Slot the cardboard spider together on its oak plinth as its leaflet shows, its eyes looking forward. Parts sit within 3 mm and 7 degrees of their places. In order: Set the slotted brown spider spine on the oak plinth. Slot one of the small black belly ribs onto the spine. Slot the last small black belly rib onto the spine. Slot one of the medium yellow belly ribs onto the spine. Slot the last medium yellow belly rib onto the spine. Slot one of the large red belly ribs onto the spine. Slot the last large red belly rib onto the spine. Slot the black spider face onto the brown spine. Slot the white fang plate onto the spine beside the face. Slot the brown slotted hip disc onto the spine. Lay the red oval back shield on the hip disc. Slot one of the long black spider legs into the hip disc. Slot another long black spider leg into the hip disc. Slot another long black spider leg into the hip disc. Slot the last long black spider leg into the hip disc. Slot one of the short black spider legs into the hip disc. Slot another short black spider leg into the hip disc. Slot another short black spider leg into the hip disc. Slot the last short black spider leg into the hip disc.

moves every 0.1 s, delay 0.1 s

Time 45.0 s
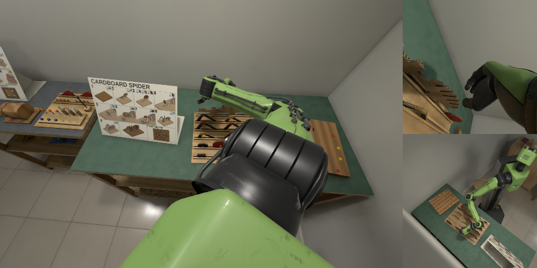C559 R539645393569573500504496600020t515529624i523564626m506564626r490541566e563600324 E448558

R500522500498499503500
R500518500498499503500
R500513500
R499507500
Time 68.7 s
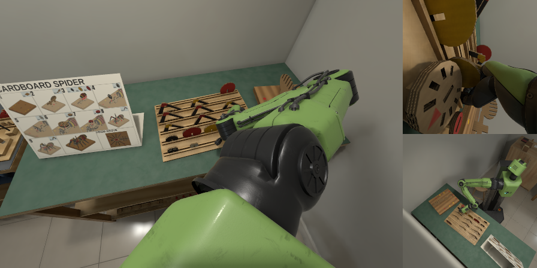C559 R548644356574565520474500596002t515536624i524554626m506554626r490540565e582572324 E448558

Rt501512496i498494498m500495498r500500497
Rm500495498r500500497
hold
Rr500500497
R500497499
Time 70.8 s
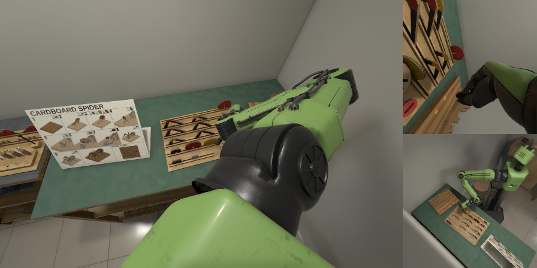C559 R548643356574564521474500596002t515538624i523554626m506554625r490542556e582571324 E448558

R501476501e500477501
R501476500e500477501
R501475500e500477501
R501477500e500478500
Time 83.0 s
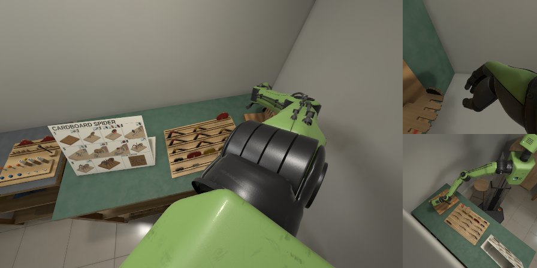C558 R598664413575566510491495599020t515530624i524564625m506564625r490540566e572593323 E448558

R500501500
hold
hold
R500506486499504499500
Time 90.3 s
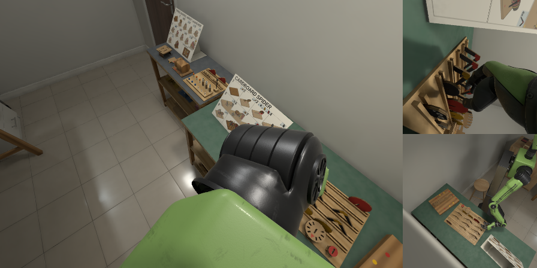C559 R593694306558546433577495563020t515530624i524564625m506564625r490540566e574616283 E448558

R496507506500500502500
R492515511500500504500
R492519511500501505500
R494518508500501505500
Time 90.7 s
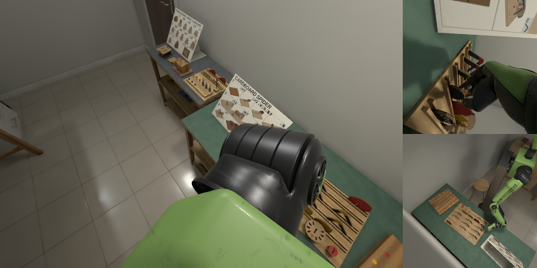C558 R590698309556548432578498563020t515530624i524564625m506564625r490540566e572618284 E448558

R497515503
R499512500500501503500
R500507499
hold
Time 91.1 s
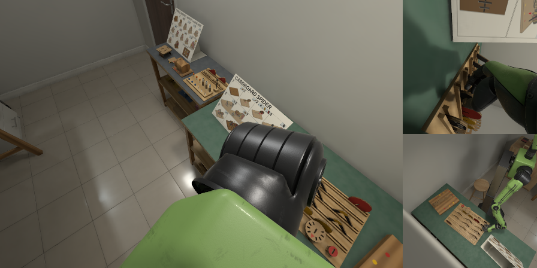C558 R589704310552551431579502562020t515530624i524564625m506564625r490540566e567621286 E448558

hold
Rt500503500i499497500m500496500
Rt500504500
Ri500496500m500495500
Rt500503500i500496500m500495500
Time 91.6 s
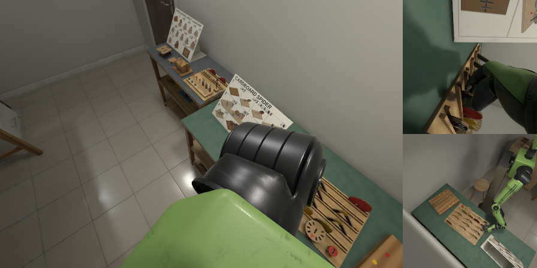C559 R589704310552551432579502562015t515532624i524562625m506561625r490540566e567621286 E448558

Rt500503500m500495500
Rt500503500i500496500m500495500
Rt500503500i500496500m500495500
Rt500504500i500496500m500495500
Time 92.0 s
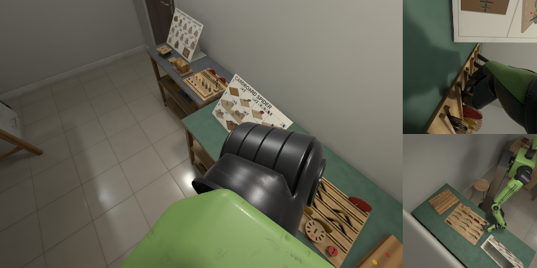C559 R589704310552551432578502562006t515535624i524558625m507555625r490540566e567621286 E448558

Rt500499500i500496500m499500500
Ri500496500m500501499
Rt500503499i499500500m500498499
Rt500509498i499499499m500495498r500500499
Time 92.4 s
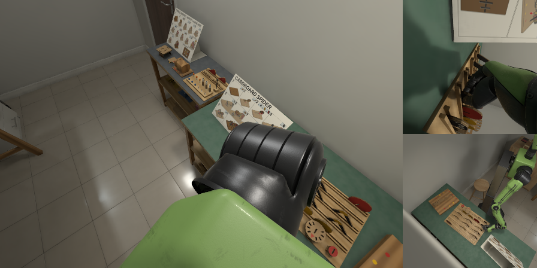C559 R589704310552551432578502562005t515534625i524554626m506554626r490540566e567621286 E448558

Rt501513497i499497498m499493498r500500497
Rt501513496i499495498m499493497
Rr500500497
Rr500500497
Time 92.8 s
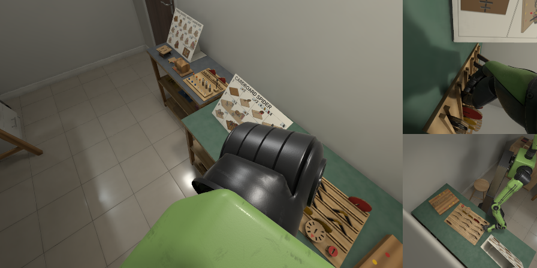C559 R589704310552551432578502562002t515537624i524554625m506553626r490540563e567621286 E448558

hold
Rr500500497
hold
Rr500501497
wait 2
R500495500m500493496r500501499e500495500
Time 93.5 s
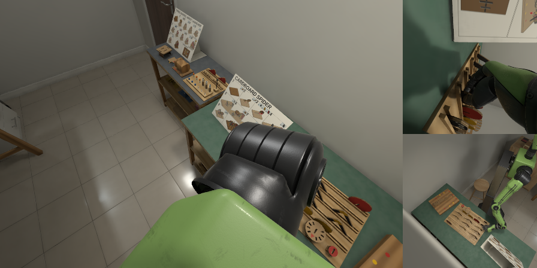C559 R589704310552551432578502562002t515537624i523554625m506553626r490541558e567621286 E448558

R499487500e500487500
R499482500e500482500
R500483500m499493497r500501499e500483500
R501489500e501490500
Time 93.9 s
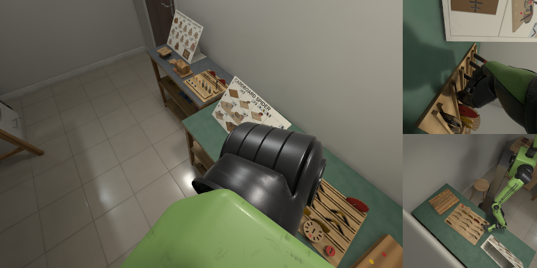C559 R589704310552551432578502562001t515537624i523554625m507552625r490542557e567621286 E448558

hold
R500500500
hold
hold
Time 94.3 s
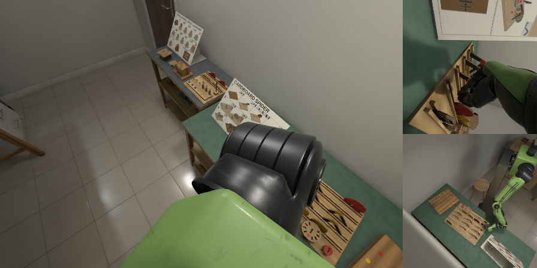C559 R589704310552551432579502562001t515537624i523554625m507552626r490543556e567621286 E448558

R500488501500498498500
R500475501500497496500
R500470500499496495500
R499470499498496496500
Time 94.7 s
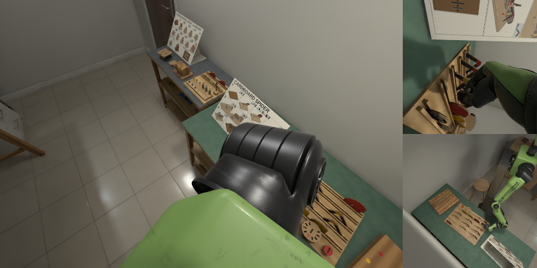C559 R590699311555549433577500564001t515537624i523554625m507552626r490543556e570619285 E448558

R499474499499497496500
R499480498499498497500t500511496
R499488499499499498500
hold
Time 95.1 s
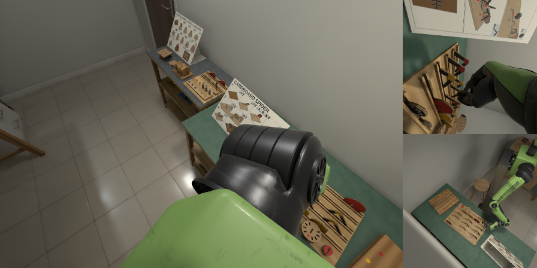C559 R589688310561545435574497568001t515537624i523554625m507552626r490543556e576614285 E448558

hold
hold
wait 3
R500501500
Rm499492496
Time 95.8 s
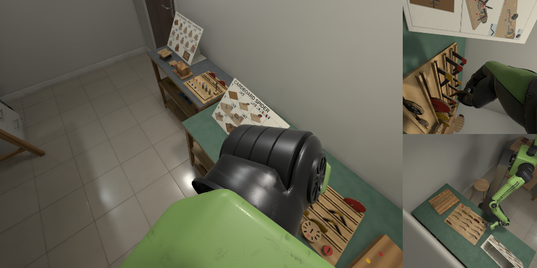C559 R589687310562545435573497568002t515537624i523554625m507552626r490543556e577614285 E448558

hold
hold
B500500498
B500500492
